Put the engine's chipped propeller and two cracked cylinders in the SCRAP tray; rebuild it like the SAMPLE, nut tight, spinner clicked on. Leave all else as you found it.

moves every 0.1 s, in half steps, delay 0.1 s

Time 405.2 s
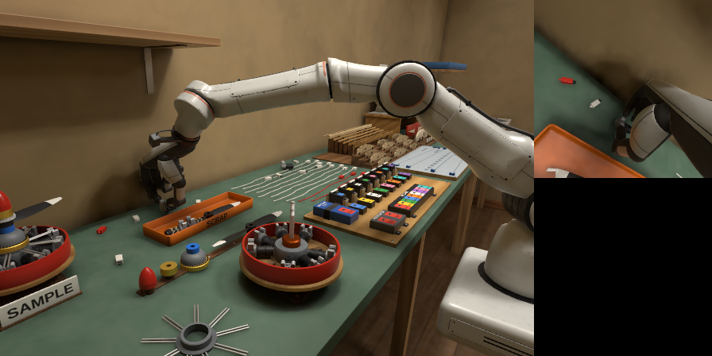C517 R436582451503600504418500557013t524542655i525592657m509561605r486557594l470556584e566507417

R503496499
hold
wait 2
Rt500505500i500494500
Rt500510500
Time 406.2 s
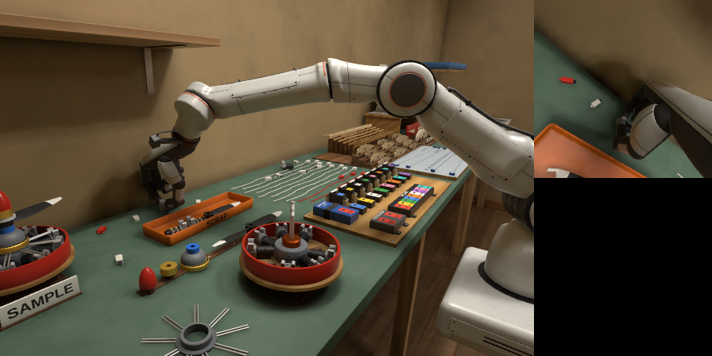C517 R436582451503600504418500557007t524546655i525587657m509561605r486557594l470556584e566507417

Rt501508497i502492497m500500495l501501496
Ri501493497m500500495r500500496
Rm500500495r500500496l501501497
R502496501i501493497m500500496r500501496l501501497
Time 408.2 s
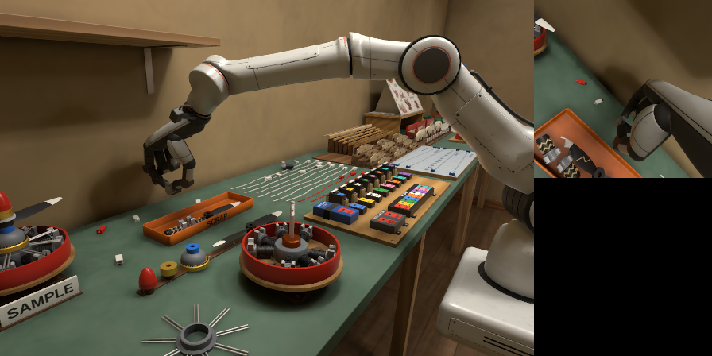C517 R444569446502600506408500539006t524547654i526584656m509564589r485560580l469560572e576495416

R549486467498462499500
R549488467498462499500
R549488467497464498500
R549488467497464498500
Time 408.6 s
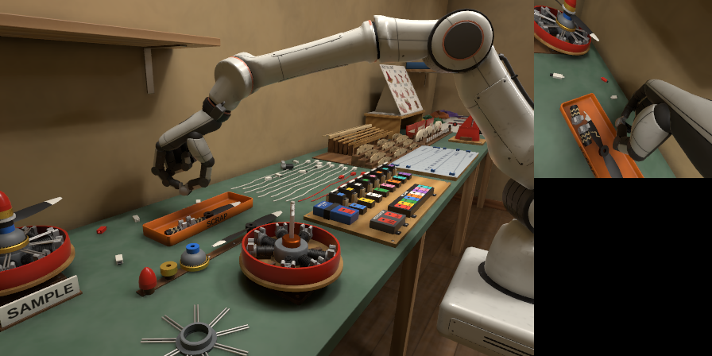C517 R454566438500600506401499511006t524547654i526584656m509564589r485560580l469560572e588486415

R550488466498462499500
R550488466498462499500
R549488467497462498500
R550488466497462498500
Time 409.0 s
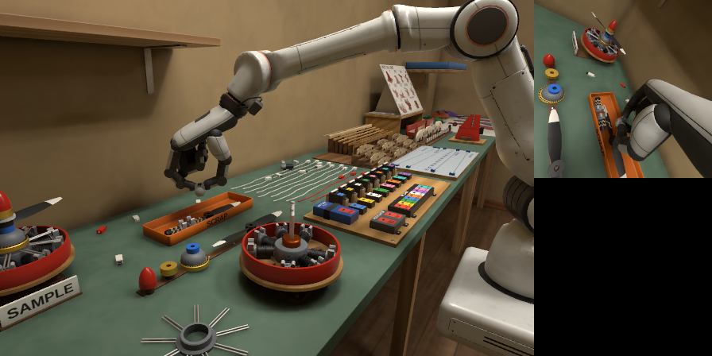C517 R464564431498600507401500483006t524547654i526584656m509564589r485560580l469560572e596481415

R550486466497462498500
R551486464497462498500t502507498r500501499
R550488466497460498500
R552488467497460498500
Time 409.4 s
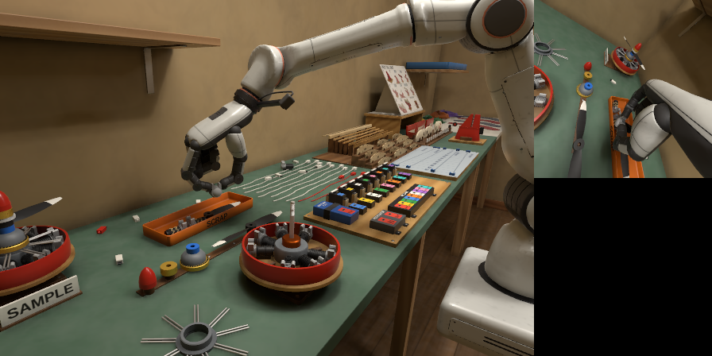C517 R475562423497600506410500456006t524547654i526584656m509564589r485560580l469560572e602478414

R551488469497462498500
R550488466498462496500
R550488466499462497500
R549488467499462497500
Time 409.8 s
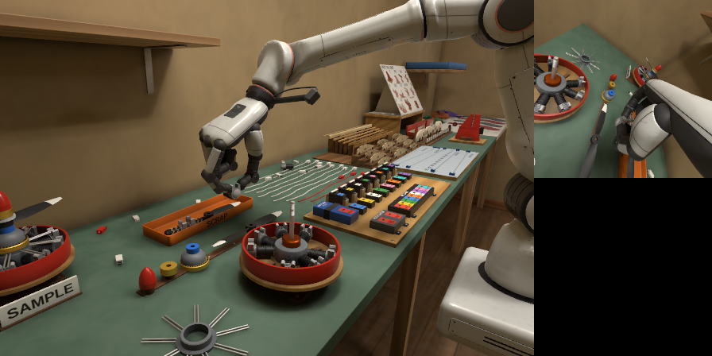C517 R485559416495600504427500432006t525547654i526584656m509564589r486561580l469560572e606476413

R550488466498462496500
R550488466498462496500
R550488466498462496500
R549486467498462496500
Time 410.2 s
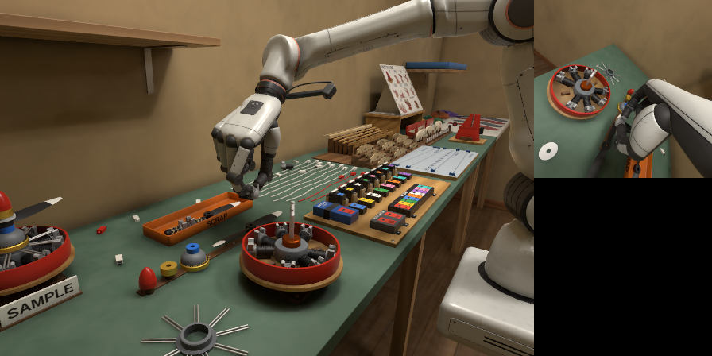C517 R495557408494600504449500414006t525547654i526584656m509564589r486561580l469560572e610475412

R550486466498460496500
R550488466499460497500
R550490466499462497500
R549488467498462496500
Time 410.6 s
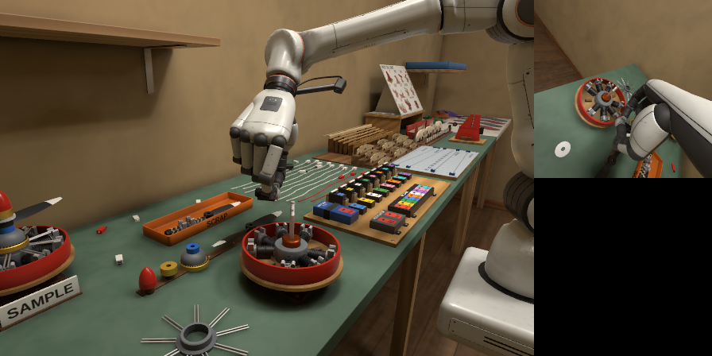C517 R506555401493600502476500403006t525547654i526584656m509564589r486561580l469560572e612474411

R549488467498462496500
R548488466500462496500
R548488466500462496500
R548492466499462497500
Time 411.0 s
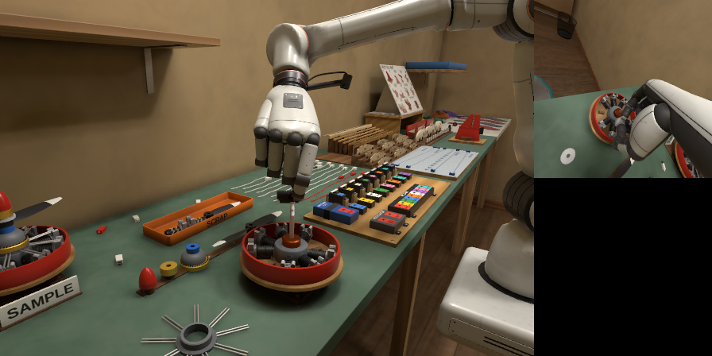C517 R515553394493600500500500400006t525547654i526584656m509564589r486561580l469560572e614473409

R548506469499464497500
R544520471500468496500
R532536480499476494500
R516542489498488496500
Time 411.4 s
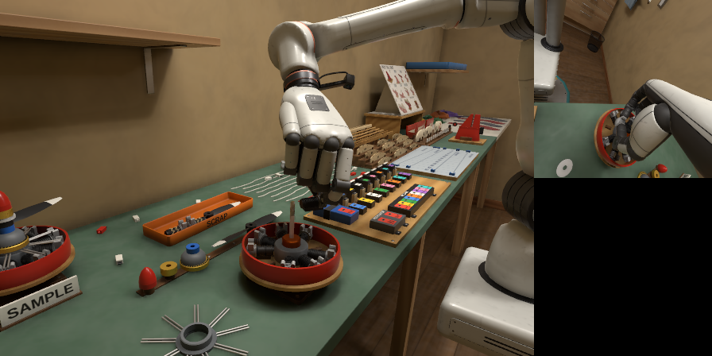C517 R525553387493600499528501404006t525547654i526584656m509564589r486561580l469560572e616472407

R508530495499496497500
hold
hold
hold
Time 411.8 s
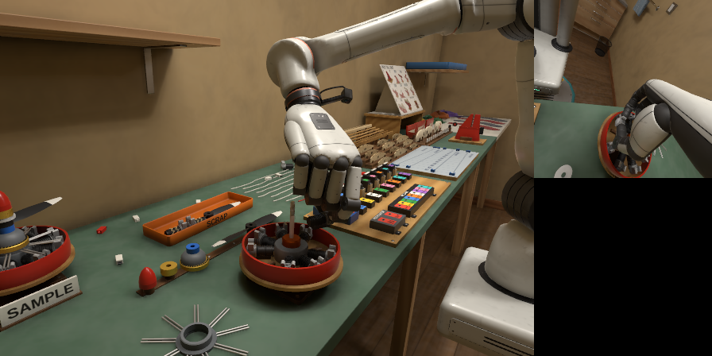C517 R528560385495600498536500407006t525547654i526584656m509564589r486561580l469560572e614473407

hold
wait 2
R501514503500494500500
R498528506500490500500
R500530504
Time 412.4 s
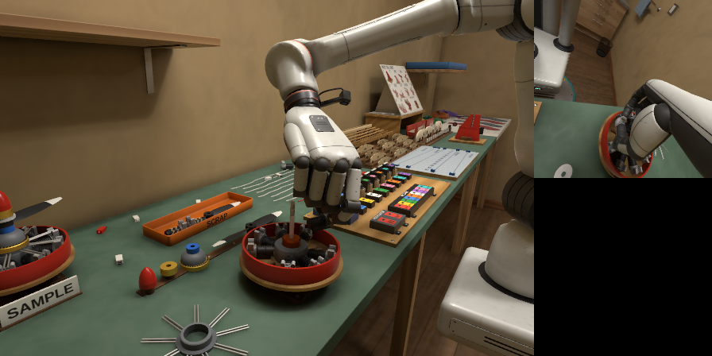C517 R528562385495600498538500408006t525547654i526584656m509564589r486561580l469560572e613473407

R501524503
R503520502
R502520501
R501522503
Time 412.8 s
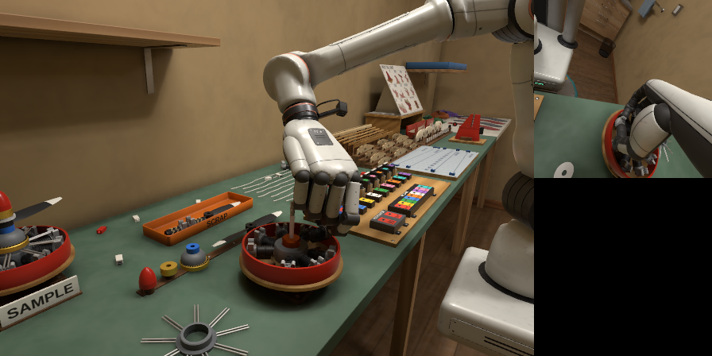C517 R528567385494600498540500408006t525547654i526584656m509564589r486561579l469560572e611474407

R500522504
R499512502
hold
hold
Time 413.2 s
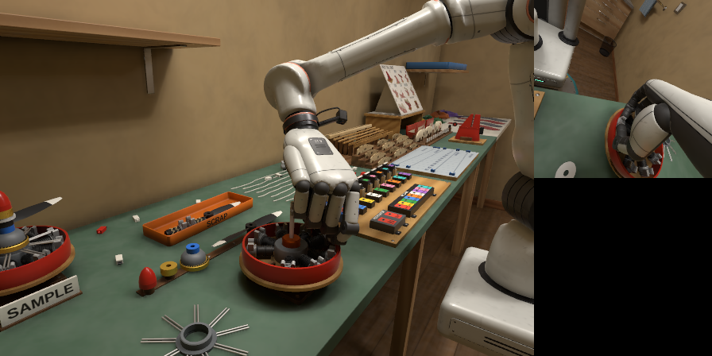C517 R528570385494600498540500408006t525547654i526584656m509564589r486561579l469560572e610474407

Rt501505498i501495498
Rt500502499i500498499
Rt500499500i500501500
Rt500499500i500501500
Rt500498500i500502500
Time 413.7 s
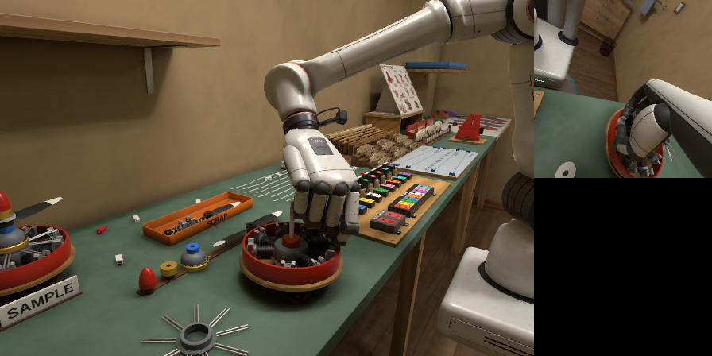C517 R528570385494600498540500408007t525546654i525585657m509564589r486561579l469560572e610474407

Rt500497500i500502500
hold
hold
Rr501500500l499500500
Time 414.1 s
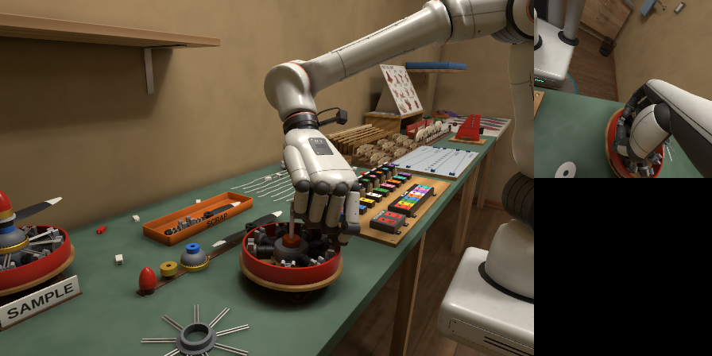C517 R528570385494600498540500408011t525543654i525588657m509564589r486561579l469560572e610474407

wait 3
R500494500
R500476500
R497456501t500501500l501500500
R490446496
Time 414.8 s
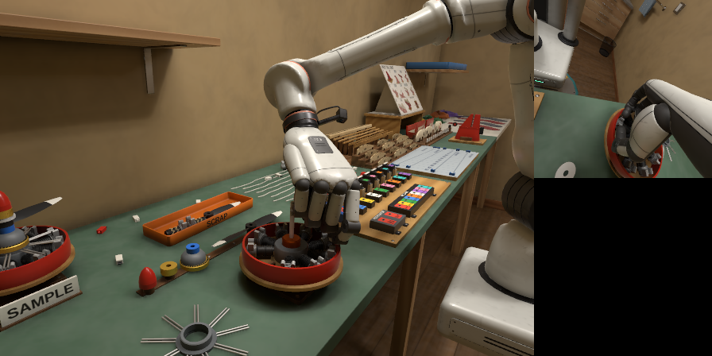C517 R528570385495600498540500408012t525543654i525588657m509564589r487561579l468560572e611474407

R488452492i500501500m500499505r500499502l500499502
R493470493m500499508r500499505l501496505
Ri499501499m500500508r500496507l501497508
Rm500500508r499498509l501499504
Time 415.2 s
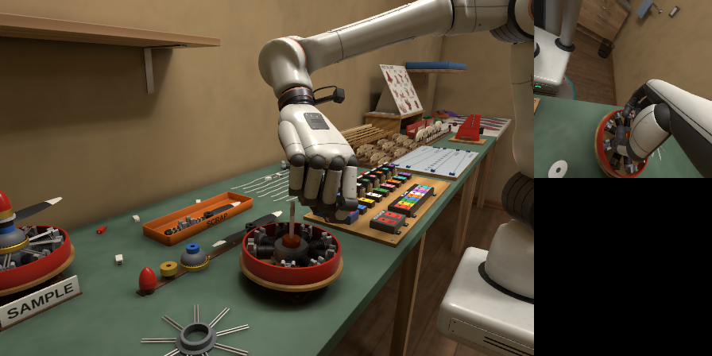C517 R526560384495600498540500408011t525544654i525589657m509563594r487560582l469558574e611474407

Rm500499507r499500505l500500502
Rt499500500m500500503r499501505l500500502
Rm500500503r500500503
R501498503l500500502
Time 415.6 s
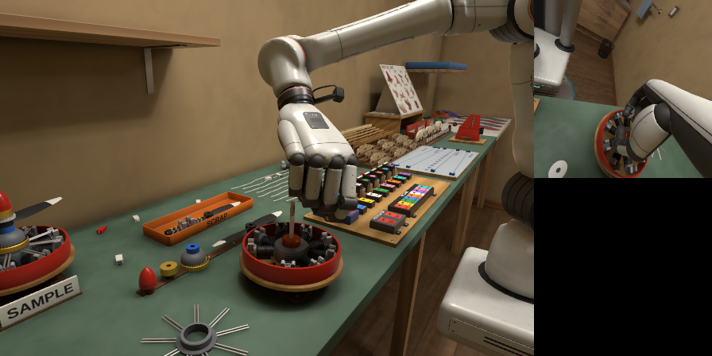C517 R526560384495600498540500408011t525544654i525589656m509562603r486558591l469557580e611474407

Rr500499502l500500502
Rm500500501l500500502
Rl501500502
Rl501499501
Rl501499501
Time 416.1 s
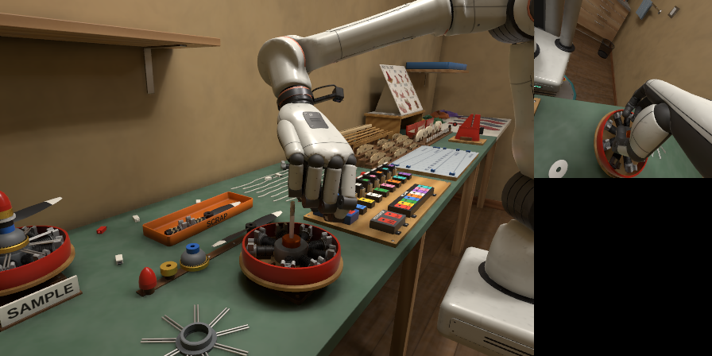C517 R525560384495600498540500408011t524543654i525589656m509562605r486557594l469557583e610474407

R501500513500506500500t500499500i500502500
R503502533500518500500
R503500552499528502500l500500501
R502500563499536502500
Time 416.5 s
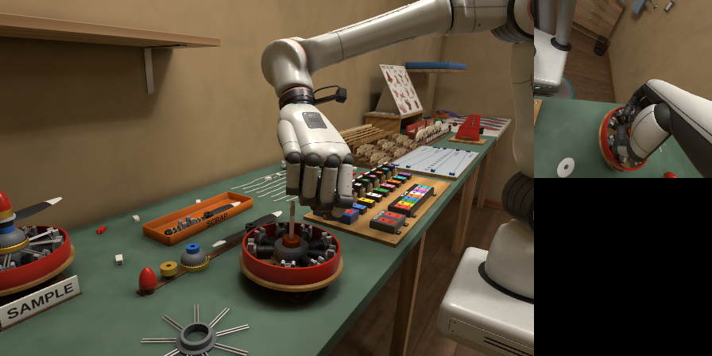C517 R525560387496600498534500406012t524543654i525591656m509562605r486557594l470556584e612474408

R500500567500538500500
R500502564500536500500
R501502565502538501500
R501502565502536501500
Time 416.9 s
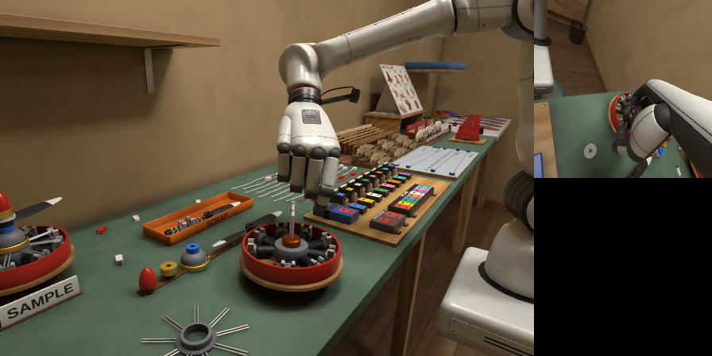C517 R525561403495600499504499400013t524543654i525591656m509562605r486557594l470556585e617472410

R501500565502536501500
R501502565502538501500
R501502565502536501500
R501502565502536501500
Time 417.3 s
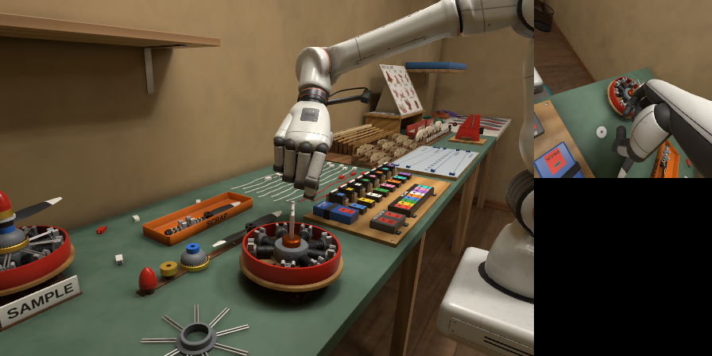C517 R525561417495600500475499403013t524543654i525591656m509562605r486557594l470556585e621471411

R500500564502536501500
R500500564504536500500
R501502565504538500500
R501502565502536501500
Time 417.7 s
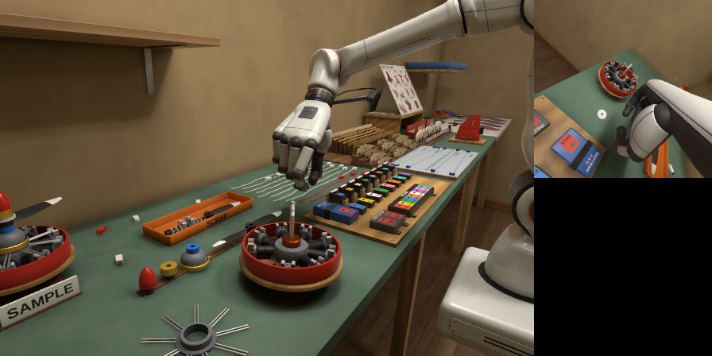C517 R524562431496600502449500414013t524543654i525591656m509562605r486557594l470556585e624471412

R500502564502536501500
R500502564502538501500
R501502565502538501500
R501502565503536502500
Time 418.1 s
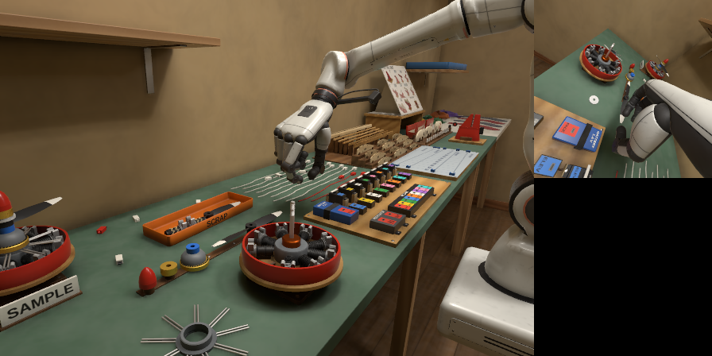C517 R524563445497600502427499432013t524543654i525591656m509562605r486557594l470556585e626471413

R500502564504536500500
R498500563503536499500
R500500564502538501500
R501502565503538502500
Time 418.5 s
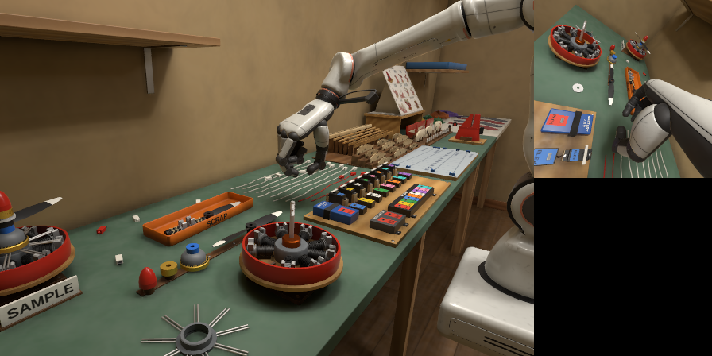C517 R524563460498600503411500454013t524543654i525591656m509562605r486557594l470556585e627471414

R501502562504536500500
R498502563503536499500
R497502564502538501500
R498502565503538502500
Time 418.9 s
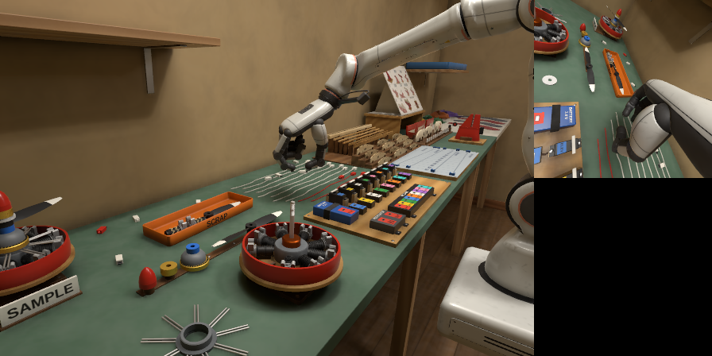C517 R523564474500600504402500481013t524543654i525591656m509562605r486557594l470556585e627471415

R498500565504538500500
R500502564503536499500
R500502564503536499500
R498502565504538500500
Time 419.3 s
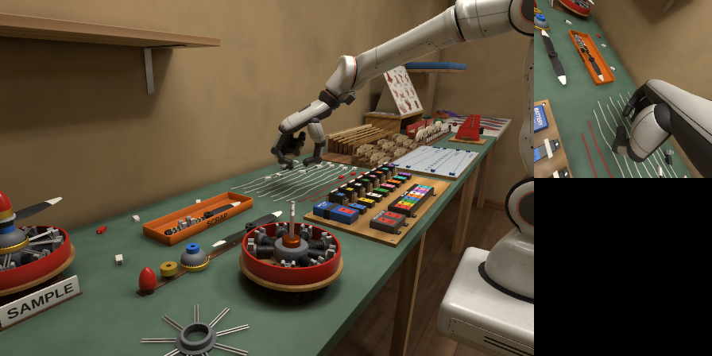C517 R523565488501600504400501510013t524543654i525591656m509562605r486557594l470556585e625471417

R498500563504536500500
R498500563503536499500
R498502563503536499500
R498502563504536500500
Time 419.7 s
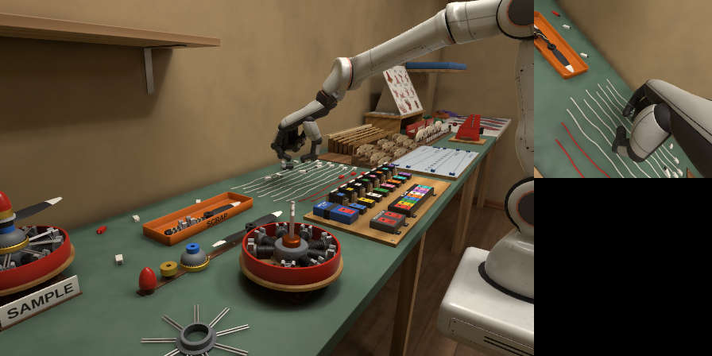C517 R523565503502600503407501537013t524543654i525591656m509562605r486557594l470556585e623472421

R498502563504538500500
R496500562503538499500
R498502563503538499500
R500502564503536499500
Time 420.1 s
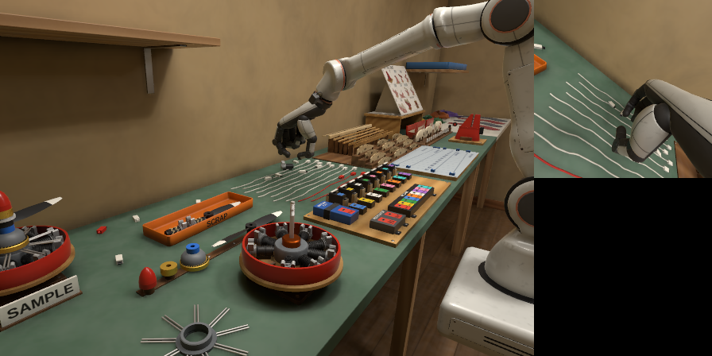C517 R522566516503600502421501562013t524543654i525591656m509562605r486557594l470556585e618474426

R498502565504536500500
R497500564504536498500
R498502563504538498500
R498502563504538498500
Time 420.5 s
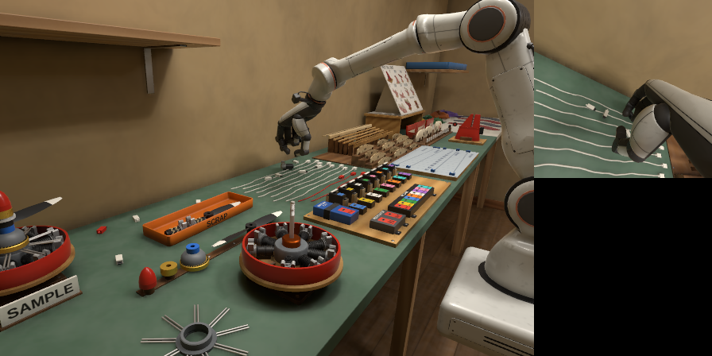C517 R522567531504600501441501581013t524543654i525591656m509562605r486557594l470556585e612478432

R498502565503538499500
R497500564503536499500
R498502563504536498500
R498502558504534498500
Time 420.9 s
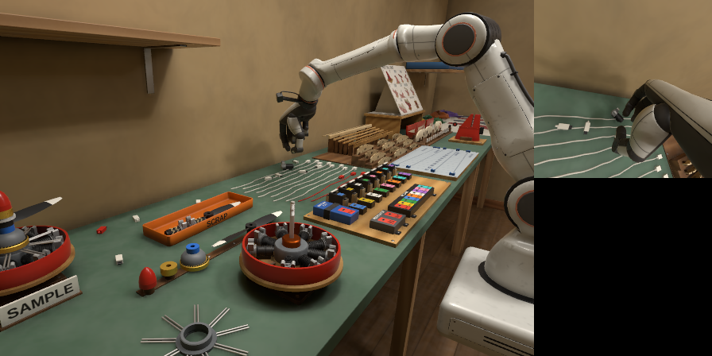C517 R522567543504600500464501593013t524543654i525591656m509562605r486557594l470556585e605484440

R500502545504528498500
R500500522
hold
hold
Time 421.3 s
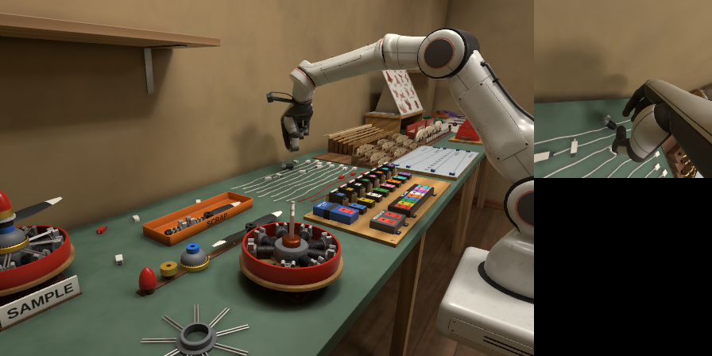C517 R522568553505600500482501598013t524543654i525591656m509562605r486557594l470556585e599490446

R499498497
hold
hold
R500498496
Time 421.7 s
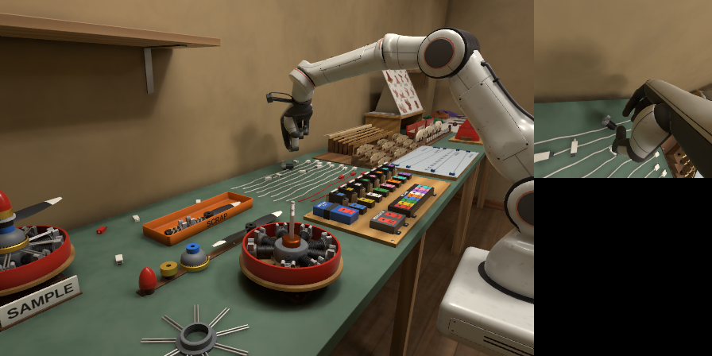C517 R521568553505600501482500598013t524543654i525591656m509562605r486557594l470556585e599490446

hold
hold
hold
R500498512500508500500
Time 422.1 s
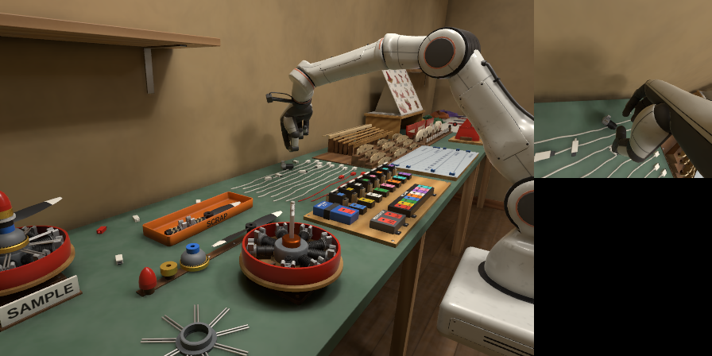C517 R521568552505600501482500598013t524543654i525591656m509562605r486557594l470556585e599490446

R499500523500514500500
R500500519500510500500
hold
hold
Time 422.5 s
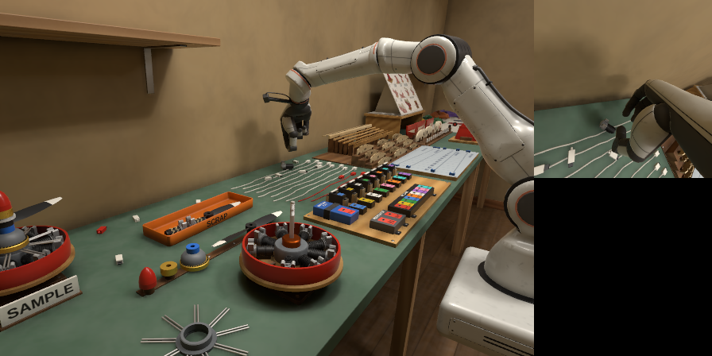C517 R521568556506600500488500599013t524543654i525591656m509562605r486557594l470556585e597493449

hold
hold
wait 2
R483524496
R468550494500498500500
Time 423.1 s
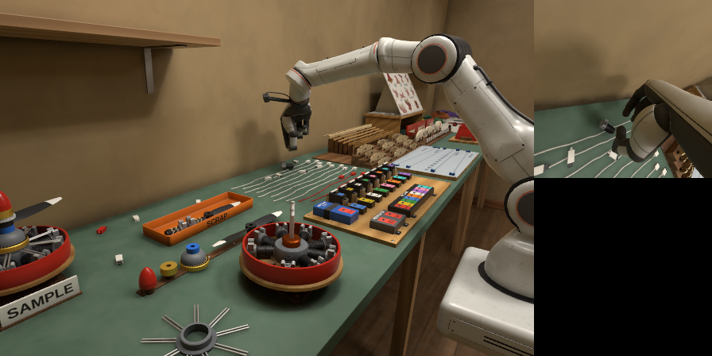C517 R521568556506600501488500599013t524543654i525591656m509562605r486557594l470556585e597493448

R474558493
R490544496
R501532498
R503528499
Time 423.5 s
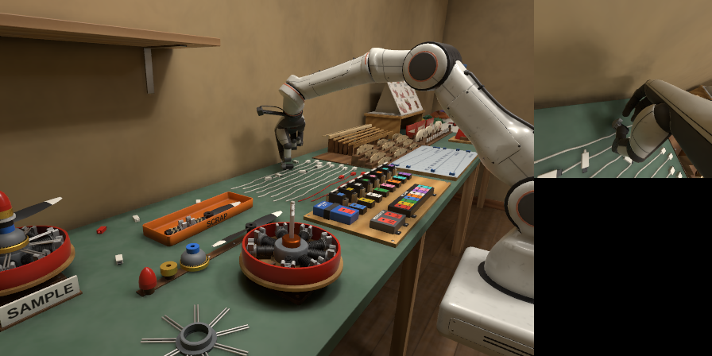C517 R516579555506600500487500599013t524543654i525591656m509562605r486557594l470556585e593496450

R503514499
R503504499
hold
hold
hold
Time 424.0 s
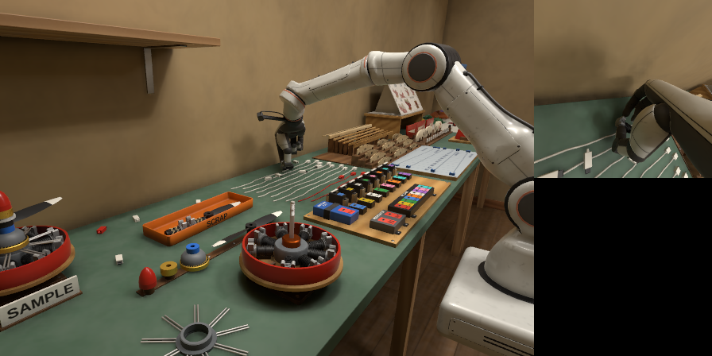C517 R516582555506600501487500599013t524543654i525591656m509562605r486557594l470556585e593497451

Rt500503500i500498500
Rt500505500i500492500
Ri501491500
Rt500503500i500495500
Rt500499499i500500499
Rt501502498i501498498m500500498r500501497l501500498
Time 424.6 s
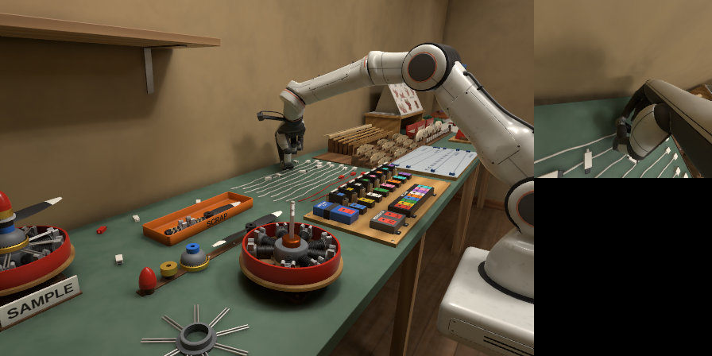C517 R516582555506600501487500599006t524546655i525585657m509562605r486557594l470556585e593497451

Rt501505497i501494497m500499495r500500496l501500496
Rt501506498r500500496
Rt501507498i501493498m500500495r500500496l501501496
R501496498m500500495r500500496l501501496
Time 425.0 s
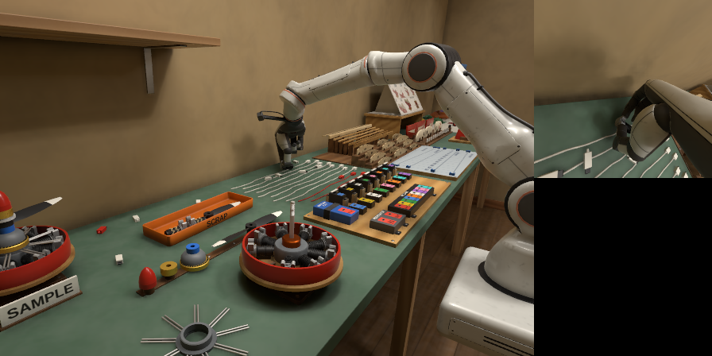C517 R516582555506600501487500599005t525547653i525584656m509561601r486557590l470556581e593497451

R501494498m500500496r500501496
R501490498m500500496r500501496l500501497
R500488500m500500496r500501496l500501497
R500482500m500500496r499501496l500501497
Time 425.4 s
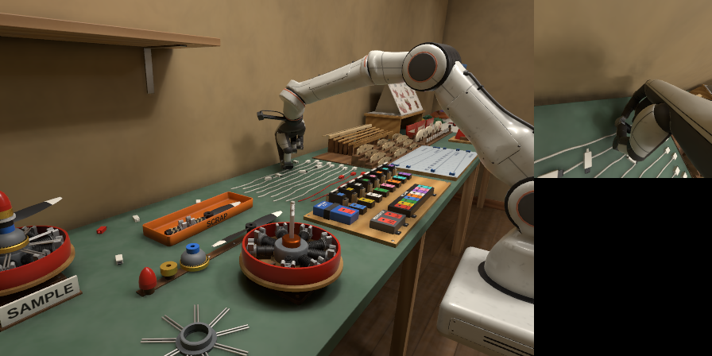C517 R516582555506600501487500599005t525547654i526584656m509561596r486557586l470557577e593497450

R503476499m500501497r499501497l500501497
R503470499
R503470499m500502498r500502498l500501498
R501482498
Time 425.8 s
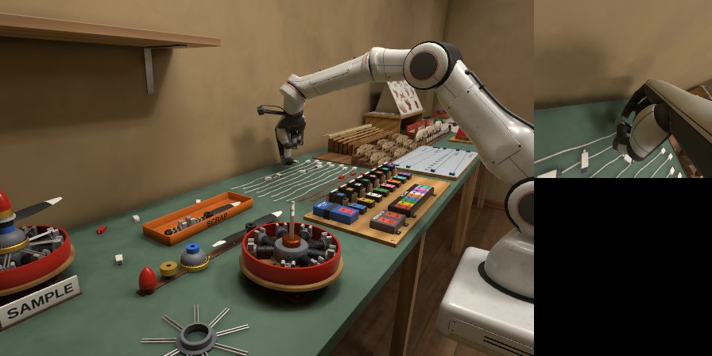C517 R516577555506600501487500599005t525547654i526584656m509562591r486558581l469559573e594496450

R501492498
Ri501493497r499502499
hold
R501502498
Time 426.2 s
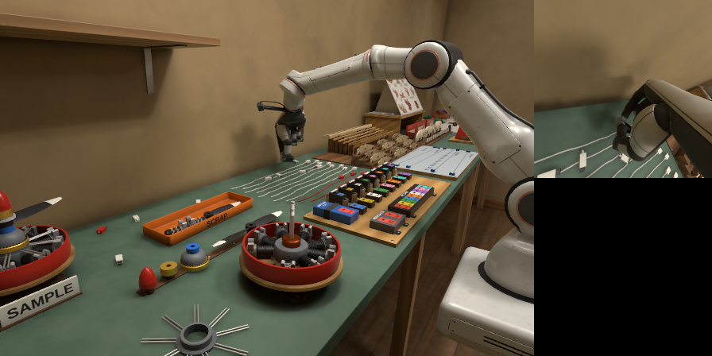C517 R516575555506600501487500599006t525547654i525584656m509564589r486561579l469559572e594496450

R501512498
R501522498
R503522499
R503518499
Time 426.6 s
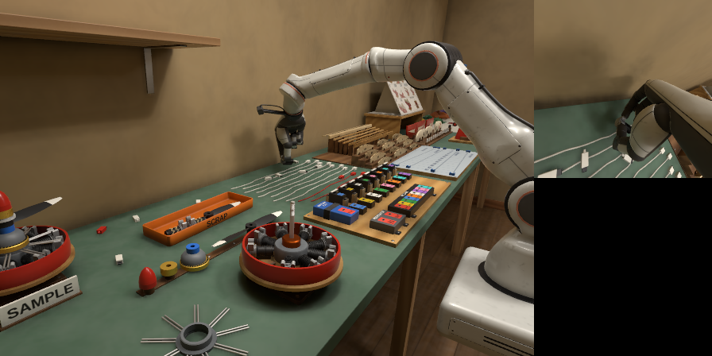C517 R516577555506600501487500599006t525547654i525584656m509564589r485561579l469560572e593496450

R503516499
R501516498
R501508498
hold
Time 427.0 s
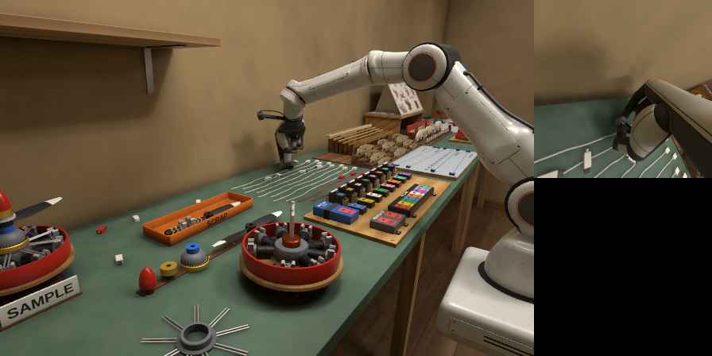C517 R516582555506600501487500599006t525547654i525584656m509564589r485561579l469560572e593497451

hold
hold
Rt500505499i501495498
Rt500502499i500498499
Rt500499500i500501500
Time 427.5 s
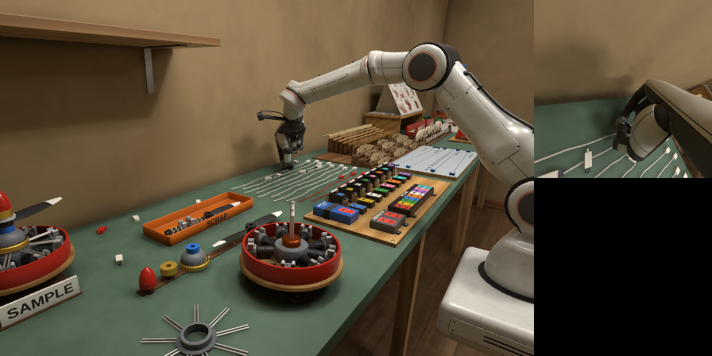C517 R516582555506600501487500599006t525547654i525584656m509564589r485561579l469560572e593497451

Rt500499500i500501500
Rt500498500i500502500
Rt501498500i500502500
Rt500496500i499504500
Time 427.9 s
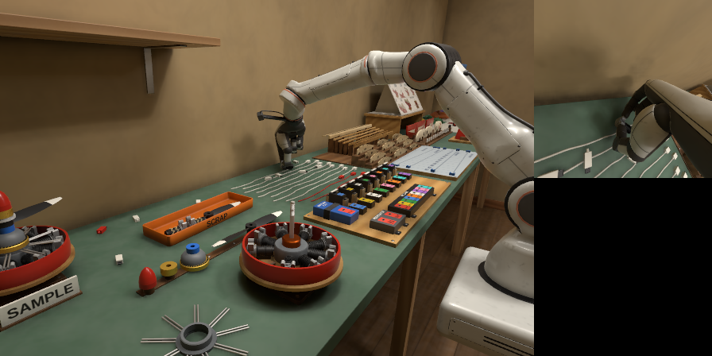C517 R516582555506600501487500599009t524545654i525586657m509564589r485561579l469560572e593497451

Rt500497500i499504500m500499504r500499502l500499502
Rt500499500m500499508r501495505l501496504
Rm500499508r500499507l500498506
R502494501m500500509r500499505l501499504
